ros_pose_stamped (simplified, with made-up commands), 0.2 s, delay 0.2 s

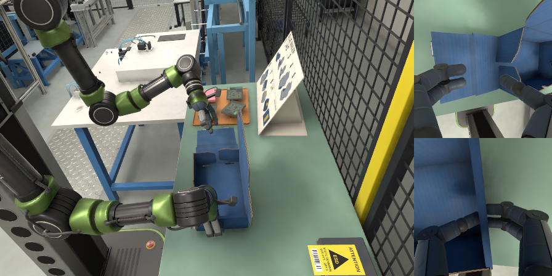R 534 -166 44, 21 11 -97, 0 -99 -12, 3, tips 0 -10 127, 12 10 129, -12 10 130. L 530 158 135, 34 -32 -88, -11 -95 30, 48, tips 0 33 130, 12 -32 130, -12 -32 131. Base. Camera 577 -667 788, -7 77 -64, 100 0 -10
right_pose: {position: {x: 0.5338, y: -0.1656, z: 0.0440}, orientation: {x: -0.993, y: 0.007, z: -0.105, w: 0.059}}
right_gripper: {position: 0.0032}
right_thumb: {thumb_x: 0.0000, thumb_y: -0.0101, thumb_z: 0.1273}
right_index: {index_x: 0.0115, index_y: 0.0102, index_z: 0.1293}
right_middle: {middle_x: -0.0115, middle_y: 0.0102, middle_z: 0.1298}
left_pose: {position: {x: 0.5305, y: 0.1576, z: 0.1354}, orientation: {x: 0.970, y: -0.028, z: 0.181, w: 0.161}}
left_gripper: {position: 0.0477}
left_thumb: {thumb_x: 0.0000, thumb_y: 0.0328, thumb_z: 0.1295}
left_index: {index_x: 0.0115, index_y: -0.0319, index_z: 0.1303}
left_middle: {middle_x: -0.0115, middle_y: -0.0321, middle_z: 0.1307}
base: {forward: 0.0000, left: 0.0000, turn_left: 0.000}

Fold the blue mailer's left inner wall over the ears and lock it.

right_pose: {position: {x: 0.5337, y: -0.1650, z: 0.0401}, orientation: {x: -0.993, y: 0.008, z: -0.103, w: 0.058}}
right_gripper: {position: 0.0000}
right_thumb: {thumb_x: 0.0000, thumb_y: 0.0049, thumb_z: 0.1173}
right_index: {index_x: 0.0115, index_y: -0.0036, index_z: 0.1213}
right_middle: {middle_x: -0.0115, middle_y: -0.0048, middle_z: 0.1212}
left_pose: {position: {x: 0.5273, y: 0.2337, z: 0.0869}, orientation: {x: 0.942, y: -0.054, z: 0.226, w: 0.243}}
left_gripper: {position: 0.0479}
left_thumb: {thumb_x: 0.0000, thumb_y: 0.0331, thumb_z: 0.1289}
left_index: {index_x: 0.0115, index_y: -0.0320, index_z: 0.1302}
left_middle: {middle_x: -0.0115, middle_y: -0.0323, middle_z: 0.1307}
base: {forward: -0.0001, left: 0.0000, turn_left: 0.000}
